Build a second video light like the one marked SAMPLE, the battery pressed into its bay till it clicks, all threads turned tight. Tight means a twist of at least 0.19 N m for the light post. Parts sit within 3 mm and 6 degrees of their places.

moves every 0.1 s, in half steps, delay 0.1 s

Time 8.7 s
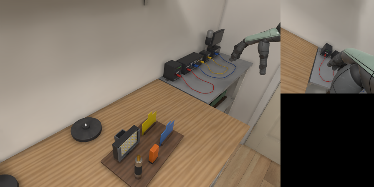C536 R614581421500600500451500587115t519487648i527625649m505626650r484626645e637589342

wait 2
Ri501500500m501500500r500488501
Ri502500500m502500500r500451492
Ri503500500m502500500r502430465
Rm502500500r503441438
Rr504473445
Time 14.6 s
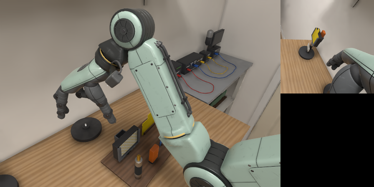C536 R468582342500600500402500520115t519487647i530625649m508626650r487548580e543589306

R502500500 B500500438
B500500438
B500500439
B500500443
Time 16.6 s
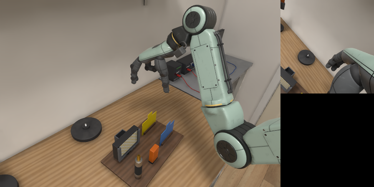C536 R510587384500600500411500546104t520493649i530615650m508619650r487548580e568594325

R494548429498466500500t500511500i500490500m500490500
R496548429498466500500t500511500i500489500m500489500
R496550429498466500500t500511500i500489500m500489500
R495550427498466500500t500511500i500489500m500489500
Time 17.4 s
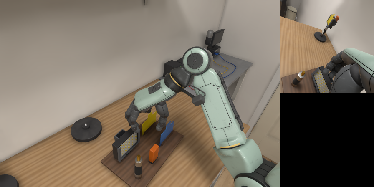C536 R508609352500600500400500495052t520520649i530590650m508591650r487548580e576605303

R497532452500478500500t500503500
R497524462498482500500i500498500
R498520473498486500500t500509499i500495499m500496499r500500497
R499510485t500501500i501500500m501500500r499500500
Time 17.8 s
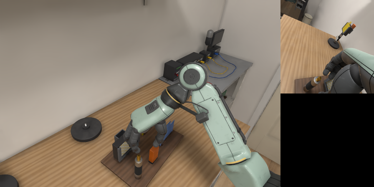C536 R507616341500600501403500477043t520524649i530586650m508587650r487548580e579607296

Rm500501500r500500501
R500500500i500503500
hold
R496502499
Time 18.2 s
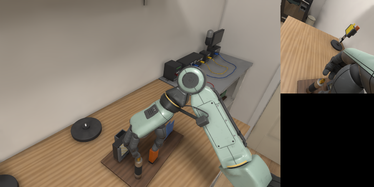C536 R507617339500600500403500474041t519526649i531586650m508587650r487548580e580607295

R481512495
R467526492
R475548494
R492566498
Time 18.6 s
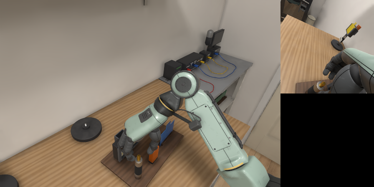C536 R503622338500600500403500474042t519526649i530587650m508587650r487548580e579607295

R502564500500500502500
R502550500
R500538500
R500528500
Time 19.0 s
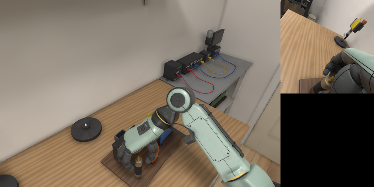C536 R502634338500600499403500474042t519526649i530587650m508587650r487548580e582608291

R500516500
hold
hold
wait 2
Rt500504500i500498500m500497500
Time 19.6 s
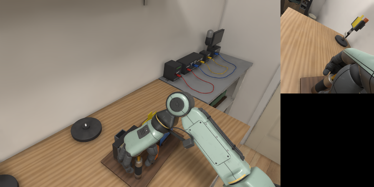C536 R502637338500600500403500474042t519526649i530587650m508587650r487548580e583609290

Rt500506500i500496500m500495500
Rt500506500
Rt500505500i500496500m500495500
Rt500504500i500496500m500495500
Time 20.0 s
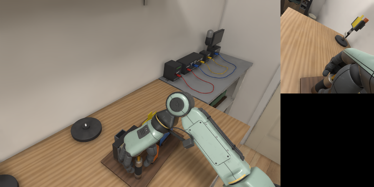C536 R502637338500600500403500474032t520531649i530583650m508582650r487548580e583609289

Rt500504500i500496500m500495500
Rt500504500i500496500m500495500
Rt500504500i500496500m500495500
Rt500505500i500496500m500495500
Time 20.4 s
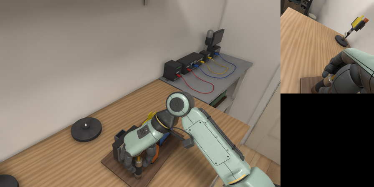C536 R502637338500600500403500474022t520536649i530578650m508576650r487548580e583609289

Rt500499500i500496501m500501500
Ri500496500m500501499
Rt500503499i500500499m500498499
Rt501516496i499496498m500492498r500500498
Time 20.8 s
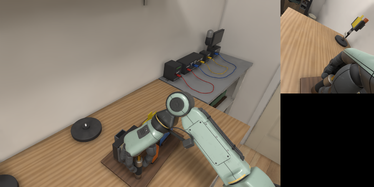C536 R502637338500600500403500474021t520535649i531574650m508576650r487548580e583609290

Rt502526492i499491497m500488496r500500496
Rt502525492i499489497m499487495
Rr500500496
Rm499486494r500500497
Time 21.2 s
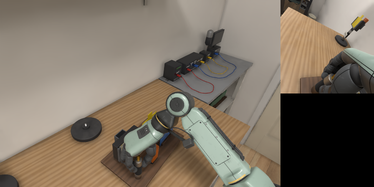C536 R502637338500600500403500474016t520539649i531574649m508575650r487548576e583609289

Rt502524491r500500497
Rr500501497
hold
Rt501523492r500501497
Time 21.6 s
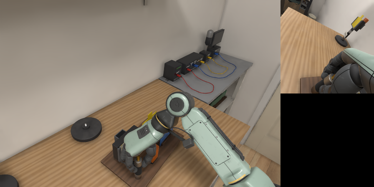C536 R502637338500600500403500474015t520539648i531573649m507575650r487549572e583609289

hold
R498486500r500501497
R496462499
R470452495500502500500t502525491i497489496m500485493r500501498
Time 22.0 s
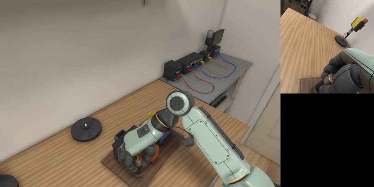C536 R502635338500600500403500474015t520539648i531573649m507575650r487550569e583609290

R432466490500506500500t502527490r499501499
R403480491500510500500t502530488i497487495m499483492
R392486495500510500500t502531488i498486495m499482492r500501500
R393488501500510500500
